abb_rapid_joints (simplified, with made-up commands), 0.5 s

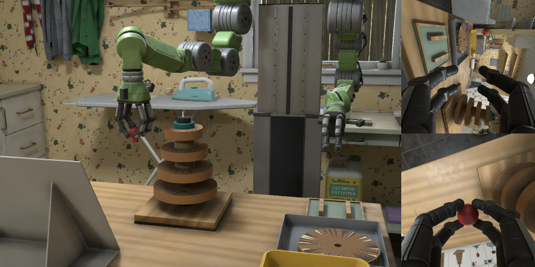R joints 20 27 61 19 129 136 35, 600 -383 1067, 1 0 -100, 27 96 0, 11, tips 19 -13 146, 18 14 146, -18 13 146, -18 -14 146. L joints -8 -65 39 115 165 18 7, 433 162 1029, 96 -8 -28, 28 -2 96, 32, tips 18 24 146, 18 -24 146, -18 -24 147, -18 25 147. Torso joints 793. Base. Camera 1856 138 1391, -94 -25 -24, -25 97 -2
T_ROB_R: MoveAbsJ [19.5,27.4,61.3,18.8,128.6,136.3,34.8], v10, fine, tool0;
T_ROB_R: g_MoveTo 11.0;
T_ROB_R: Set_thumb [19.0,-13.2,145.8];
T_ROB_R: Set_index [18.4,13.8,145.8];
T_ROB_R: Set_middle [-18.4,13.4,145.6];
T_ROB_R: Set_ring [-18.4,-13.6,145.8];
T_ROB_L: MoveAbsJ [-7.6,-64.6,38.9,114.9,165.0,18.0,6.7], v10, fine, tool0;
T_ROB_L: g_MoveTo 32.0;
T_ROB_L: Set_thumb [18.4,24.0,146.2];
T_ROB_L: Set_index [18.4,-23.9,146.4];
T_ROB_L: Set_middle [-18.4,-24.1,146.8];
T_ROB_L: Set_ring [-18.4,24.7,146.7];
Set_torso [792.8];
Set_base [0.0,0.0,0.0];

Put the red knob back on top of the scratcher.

T_ROB_R: MoveAbsJ [13.1,39.8,65.0,11.4,111.9,157.2,18.0], v300, fine, tool0;
T_ROB_R: g_MoveTo 0.0;
T_ROB_R: Set_thumb [18.6,-7.5,143.5];
T_ROB_R: Set_index [18.4,3.2,141.6];
T_ROB_R: Set_middle [-18.4,2.9,141.6];
T_ROB_R: Set_ring [-18.4,-3.6,141.7];
T_ROB_L: MoveAbsJ [-7.3,-64.6,39.1,113.9,166.1,17.1,6.0], v10, fine, tool0;
T_ROB_L: g_MoveTo 31.8;
T_ROB_L: Set_thumb [18.4,23.4,146.4];
T_ROB_L: Set_index [18.4,-24.2,146.5];
T_ROB_L: Set_middle [-18.4,-24.0,146.9];
T_ROB_L: Set_ring [-18.4,24.6,146.8];
Set_torso [797.1];
